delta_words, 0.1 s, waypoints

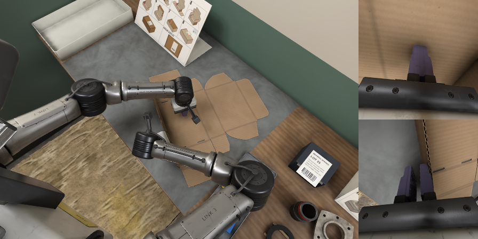R -80 810 301, 23 89 39, 88 -36 30, 11. L 2 863 462, 1 100 0, -95 1 -32, 0. Base. Camera 878, -2 90 44, 100 2 0

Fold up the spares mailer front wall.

R right 46 down 7 away 14 tipnear 4 tipleft 12 open 1 L left 4 down 10 near 2 tipleft 1 open 1 B499500500
